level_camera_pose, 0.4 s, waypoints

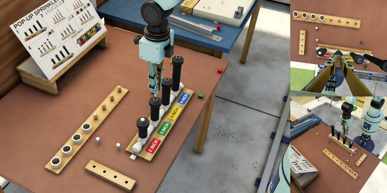R 44 873 968, 1 100 0, 47 0 88, 13. Camera 1109, 0 69 72, 100 0 0
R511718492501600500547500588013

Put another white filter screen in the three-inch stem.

R511723492500600500547500588011
